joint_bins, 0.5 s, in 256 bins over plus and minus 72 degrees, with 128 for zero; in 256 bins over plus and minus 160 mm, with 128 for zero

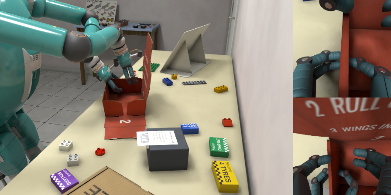R joints 82 20 -69 80 54 -77 168, 534 75 79, 35 13 -93, 1 -99 -14, 43, tips 0 -30 129, 12 29 131, -12 29 131. L joints 77 44 -94 116 -159 79 16, 478 107 19, 66 3 -75, 1 -100 -3, 4, tips 0 13 129, 12 -8 130, -12 -8 130. Torso joints 473. Base. Camera 505 -1075 498, 7 91 -40, 100 -7 1

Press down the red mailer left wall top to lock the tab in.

125 128 127 127 126 130 127 86 128 128 128 128 128 128 128 128 128 128 128 128 128 128 128 128 0 128 128 128 128 128 128 128 128 128 128 128 128 128
